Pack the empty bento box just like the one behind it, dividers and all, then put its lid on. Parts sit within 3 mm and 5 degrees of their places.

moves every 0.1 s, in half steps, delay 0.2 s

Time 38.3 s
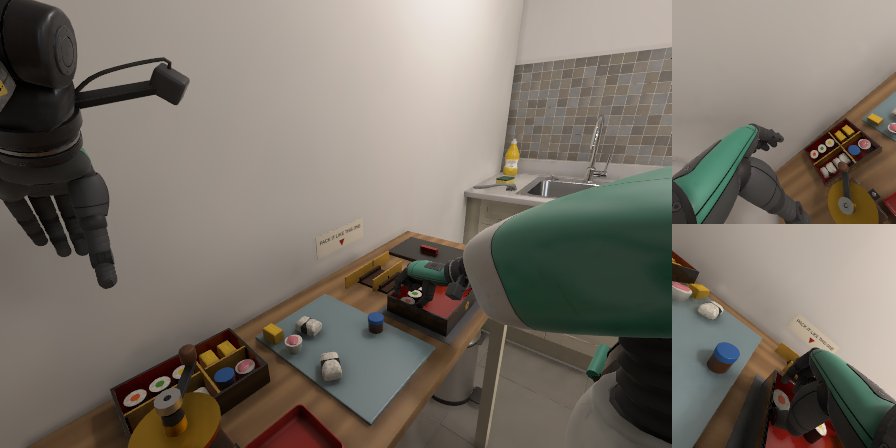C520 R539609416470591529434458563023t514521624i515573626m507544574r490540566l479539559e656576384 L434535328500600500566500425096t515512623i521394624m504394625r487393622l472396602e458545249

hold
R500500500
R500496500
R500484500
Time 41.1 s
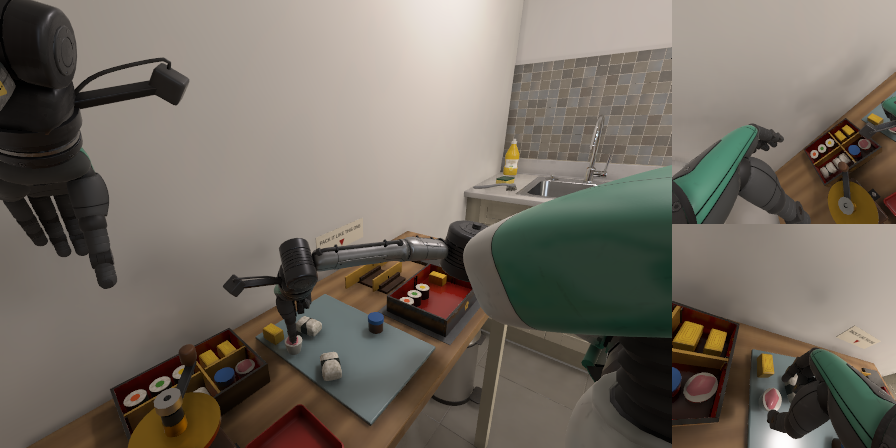C520 R472604386500600500470500595028t515517624i515576626m507544574r490540566l479539559e561566386 L433535328500600500566500425096t515512623i521394624m504394625r487393622l472396602e458544249

R502538499
R500522500e503504503
hold
hold
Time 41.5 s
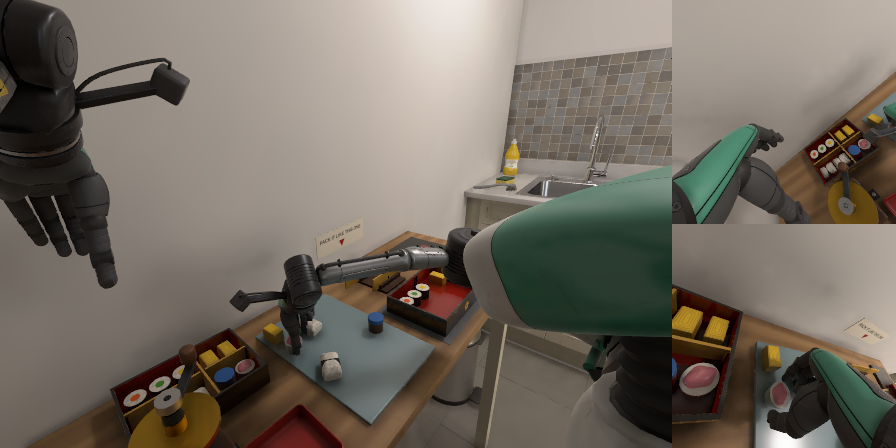C520 R473613387500600500470501595028t515517624i515576626m507544574r490540566l479539559e562570388 L434535328500600500566500425096t515512623i521394624m504394625r487393622l472396602e458544249

hold
hold
hold
Rt500506500i500494500
hold
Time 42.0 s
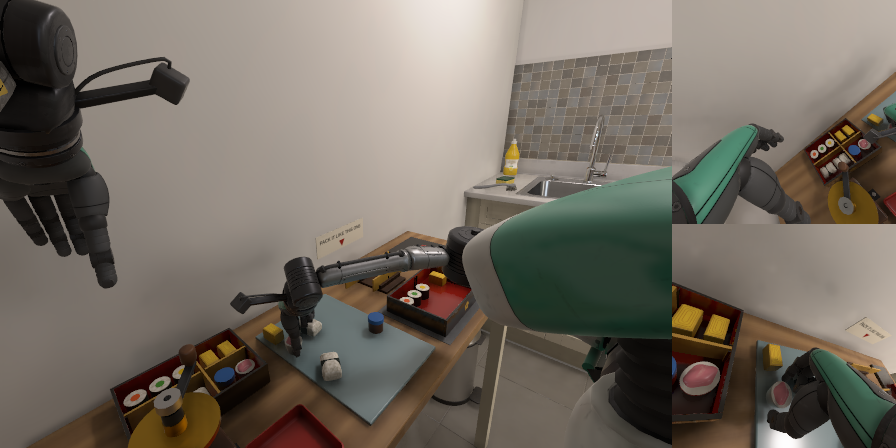C520 R473613387500600500470501595028t515517624i515576626m507544574r490540566l479539559e562569388 L434535328500600500566500425096t515512623i521394624m504394625r487393622l472396602e458545249

Ri500494500
Rt500505500i500496500
Rt500501500
Rt500503499i501495499m500500498r500501498l500500498
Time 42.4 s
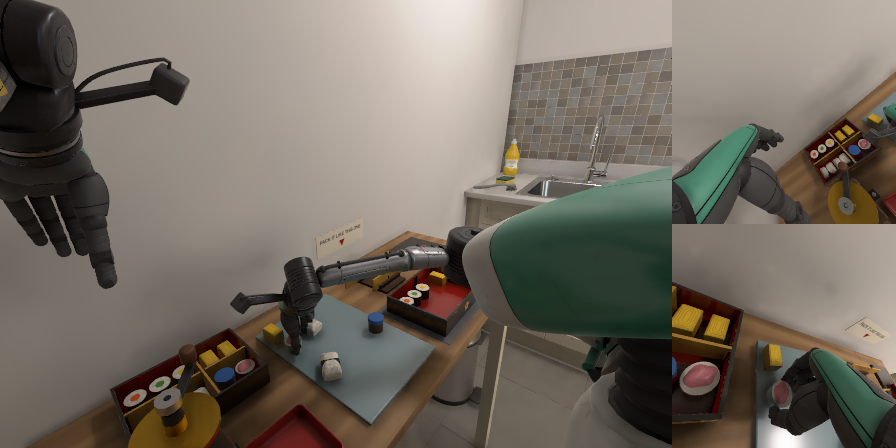C520 R473613387500600500470501595020t515522625i515571626m507544574r490540566l479539559e562569388 L434535328500600500566500425096t515512623i521394624m504394625r487393622l472396602e458545249

R503484501t500505499i501493499m500500497r500500497
R505454502m500500497l500500497
R520432510501498502500i500495499m500500497r500500497
R548428521500494500500l500501498
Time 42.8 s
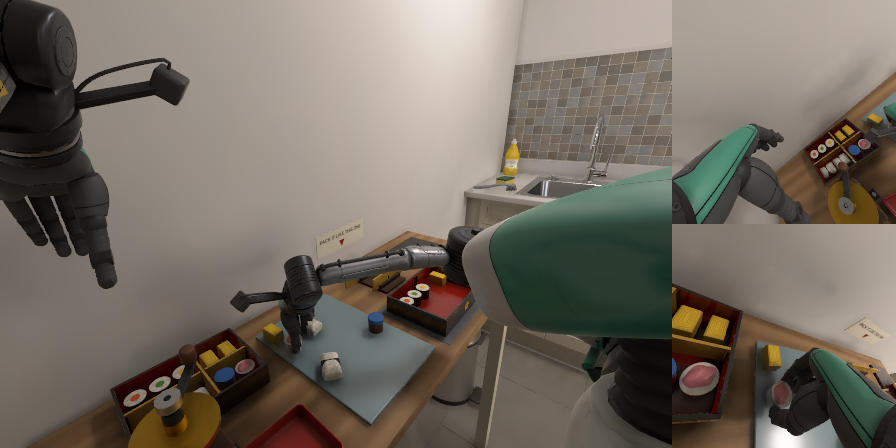C520 R473611387500600500470500595019t515522624i515569626m507544572r490540564l479539558e563569388 L433536328500600500566500425096t515512623i521394624m504394625r487393622l472396602e458545249

R576444534500488500500e580476543
R594470542500486500500
R602492546498486501500
R602500548497486499500
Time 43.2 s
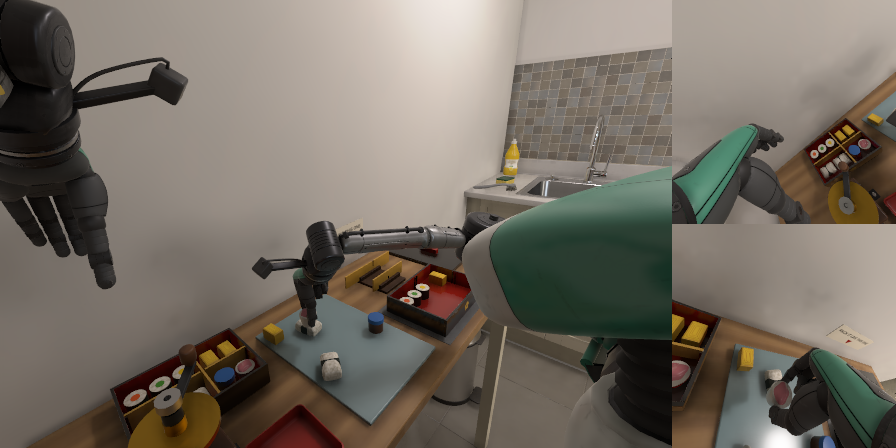C520 R484598392499600500464500593019t515522624i515569626m507544569r490540561l478540555e571564393 L433535328500600500566500425096t515512623i521394624m504394625r487393622l472396602e458545249

R602500548499486498500
R602500548499486498500e618510519
R602500546499486498500e620510510
R604498547499486498500e621512499
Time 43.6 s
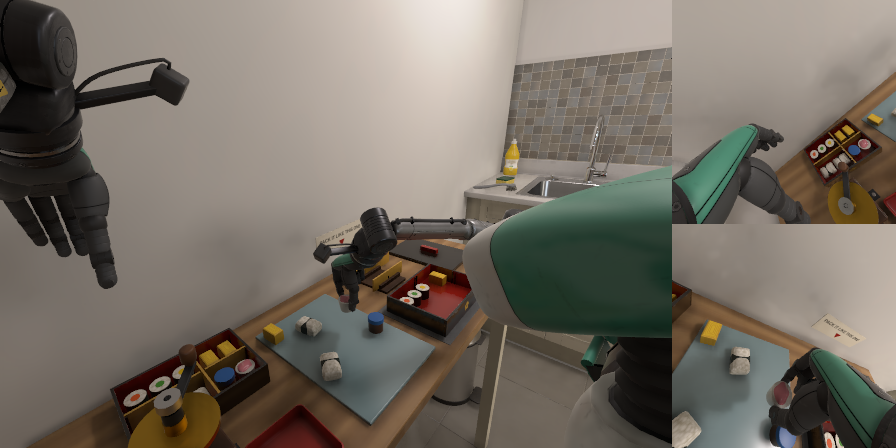C520 R505598402499600500455500590019t515522624i515569626m507544569r490540561l478540555e594566401 L433536328500600500566500425096t515512623i521394624m504394625r487393622l472396602e458545249

R604498547500486500500e621514488
R602498548500486500500
R602500546500486500500
R602498548499486498500
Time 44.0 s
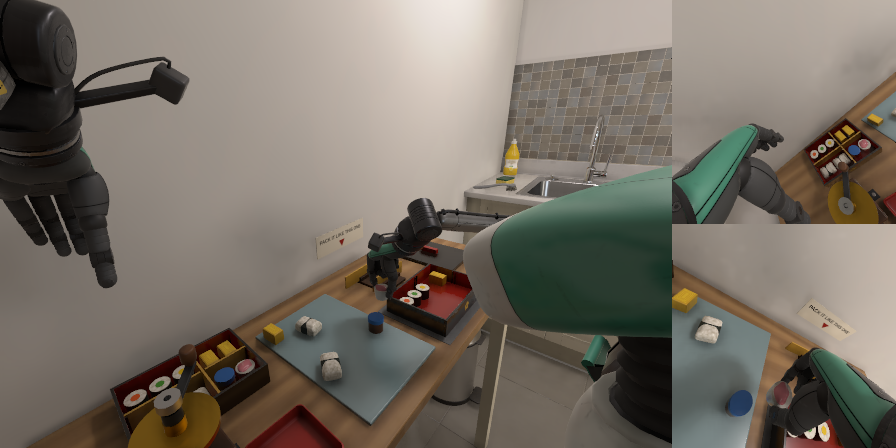C520 R526598411499600500447499585019t515522624i515569626m507544569r490540561l478540555e619569401 L434535328500600500566500425096t515512623i521394624m504394625r487393622l472396602e458544249

R602500548497486499500
R602498548498486501500
R602498548500486500500
R602498548500486500500
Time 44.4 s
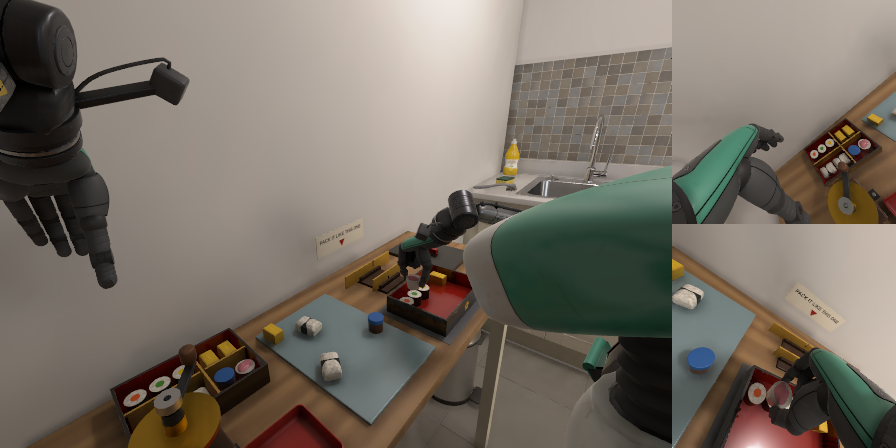C520 R547598421500600499438500579019t515522624i515569626m507544569r490540561l478540555e641572394 L434535328500600500566500425096t515512623i521394624m504394625r487393622l472396602e458545249

R602500548500486500500
R602500548500486500500
R592506543499488498500
R576510534500490500500e532508465
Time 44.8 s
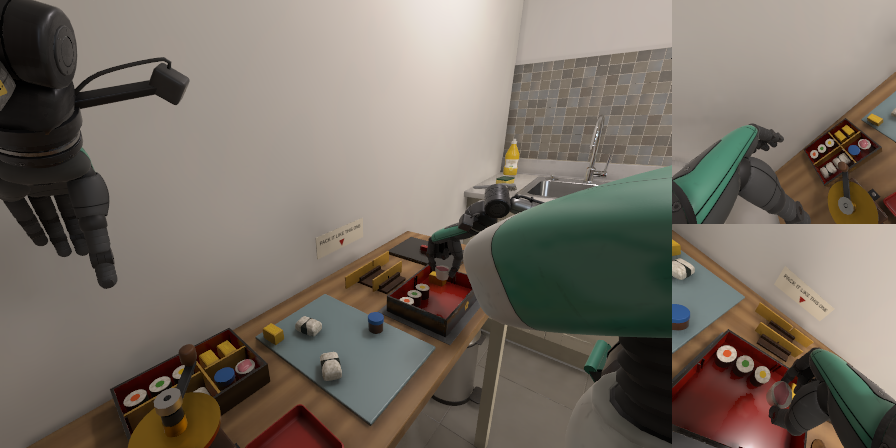C520 R568598431499600500431500572019t515522624i515569626m507544569r490540561l478540555e658574382 L434535328500600500566500425096t515512623i521394624m504394625r487393622l472396602e458545249

R551510522e519510476
R523506511
hold
hold
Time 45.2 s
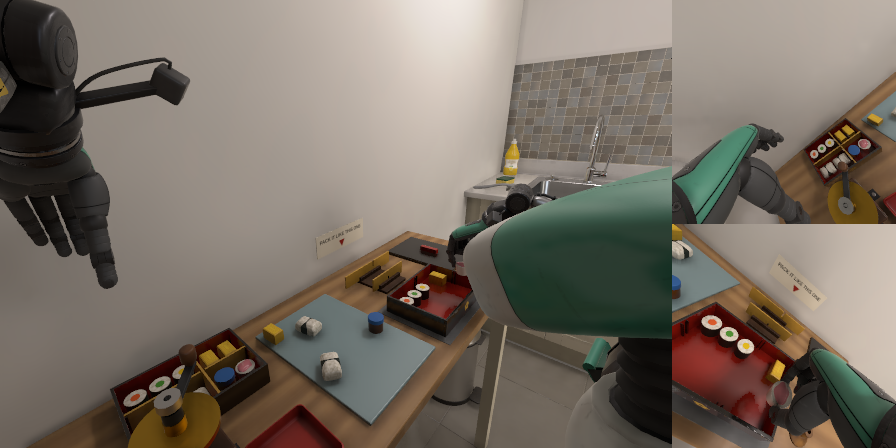C520 R581600437499600500427500568019t515522624i515569626m507544569r490540561l478540555e665575374 L434535328500600500566500425096t515512623i521394624m504394625r487393622l472396602e458545249

hold
R497528499
R496554499501500497500
R496564499
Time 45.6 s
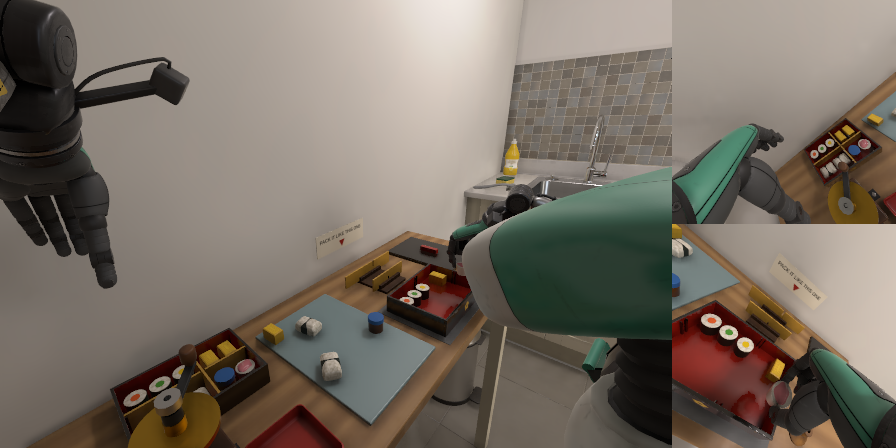C520 R581600437499600500427500568019t515522624i515569626m507544569r490540561l478540555e665575374 L434535328500600500566500425096t515512623i521394624m504394625r487393622l472396602e458545249

R497550499t501504499i501497499m500500499
R499530498t500501500i500499500m500500499
Rt500499500i500501500m500500501
Rt500498500i500501500m500500501
